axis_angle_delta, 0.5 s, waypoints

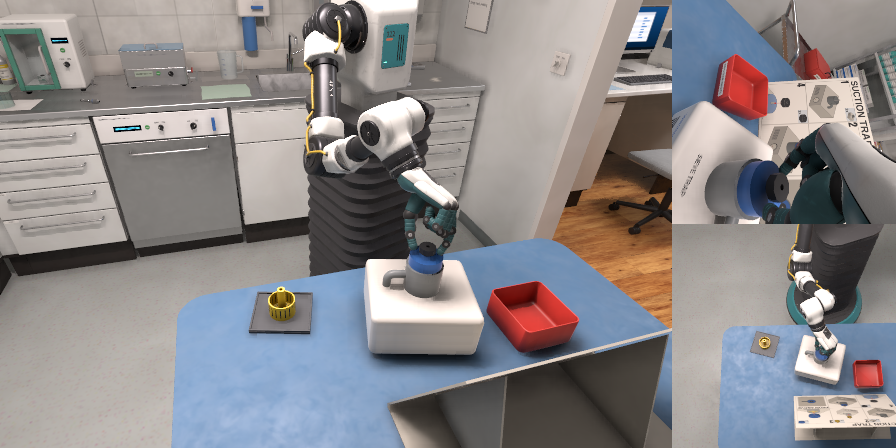R 574 -328 193, 27 -29 -92, 76 65 1, 21, tips 16 22 124, 15 70 126, 7 45 63, -11 43 56, -22 41 51. Base. Camera 969 -798 623, -69 47 -55, 55 83 2

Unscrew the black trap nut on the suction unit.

position: 0.2 -0.1 0.0; rotation: 0.28 0.04 -0.96 70.2; gripper: 2.1; thumb: -0.1 0.0 0.0; index: 0.0 0.2 0.0; middle: -0.1 -0.1 1.0; ring: 0.0 -0.3 1.0; little: 0.1 -0.2 0.5
base: 0.0 0.0 0.0
